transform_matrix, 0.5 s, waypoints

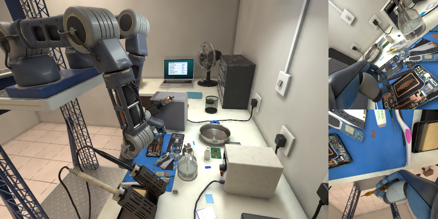R 519 -171 54, -60 71 -35, -11 -51 -85, 0, tips 16 33 103, 21 46 105, 5 45 105, -9 32 50. L 636 -24 48, 9 -2 -100, -96 -26 -9, 0, tips 15 -31 90, 17 -42 92, 5 -38 54, -9 -36 48. Camera 813 -630 516, -21 87 -45, 98 20 -6
right matrix: 0.790 -0.107 -0.604 0.519 0.477 -0.512 0.715 -0.171 -0.386 -0.852 -0.353 0.054; gripper: 0.000; thumb: 0.016 0.033 0.103; index: 0.021 0.046 0.105; middle: 0.005 0.045 0.105; ring: -0.009 0.032 0.050
left matrix: 0.255 -0.963 0.092 0.636 -0.966 -0.258 -0.016 -0.024 0.039 -0.085 -0.996 0.048; gripper: 0.000; thumb: 0.015 -0.031 0.090; index: 0.017 -0.042 0.092; middle: 0.005 -0.038 0.054; ring: -0.009 -0.036 0.048

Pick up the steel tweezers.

right matrix: 0.790 -0.107 -0.604 0.519 0.477 -0.512 0.715 -0.170 -0.386 -0.852 -0.353 0.054; thumb: 0.014 0.044 0.099; index: 0.019 0.039 0.102; middle: 0.005 0.039 0.102
left matrix: 0.255 -0.962 0.092 0.636 -0.966 -0.258 -0.016 -0.026 0.039 -0.085 -0.996 0.051; thumb: 0.016 -0.038 0.087; index: 0.017 -0.035 0.087; middle: 0.005 -0.038 0.053; ring: -0.009 -0.036 0.047
